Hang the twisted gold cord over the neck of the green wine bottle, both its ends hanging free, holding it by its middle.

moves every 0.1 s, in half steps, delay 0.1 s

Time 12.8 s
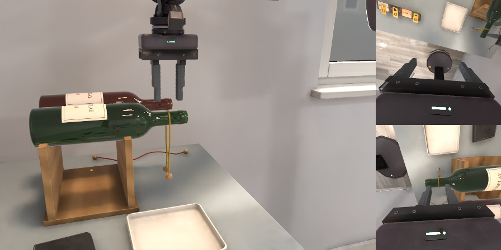C517 R488530410499600500404499471035e536440465 L536485367500600500456500590110e610405346

R553442518e505452534
R556458518
R545474512
R530484508e503486509
R515492505e503490497
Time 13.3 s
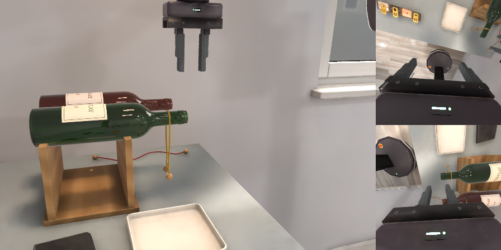C517 R500516414499600500404499471035e536429477 L537485367500600500456500590110e610405346

R507496502e502498493
hold
hold
hold
hold
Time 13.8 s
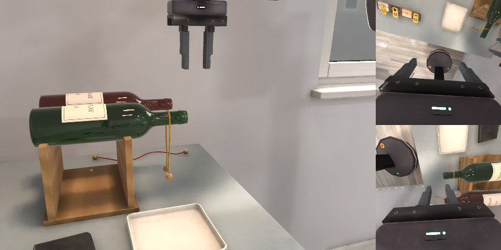C517 R502516414500600500404500471035e537427478 L536485367500600500456500590110e610405346

hold
hold
hold
hold
hold
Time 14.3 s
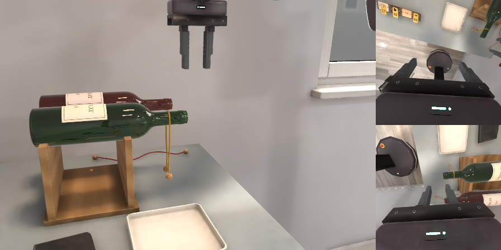C517 R502516414500600500404500471035e537427478 L536485367500600500456500590110e610405346

done
